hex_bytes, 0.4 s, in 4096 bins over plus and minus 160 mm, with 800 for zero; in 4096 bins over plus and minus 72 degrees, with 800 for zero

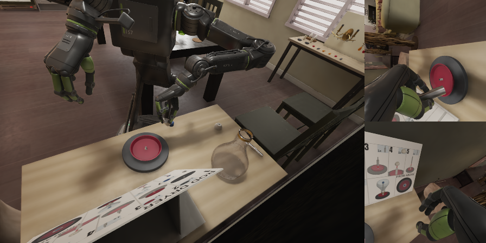R -213 288 345, -1 100 1, -42 0 -91, 19, tips 15 30 124, 24 64 125, 6 64 125, -10 40 66, -21 39 59. L 1 460 448, 7 83 -55, 98 -15 -10, 6, tips 16 -32 124, 16 -60 125, 7 -45 62, -10 -43 56, -22 -42 51. Base. Camera 1379, 10 71 70, 99 -13 0

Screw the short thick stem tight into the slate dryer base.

800800800800800800CAF80080080080080080080080080080080080080080080076C62D9357C9687735FFF800800800800800800800800800800800800800800800800800800
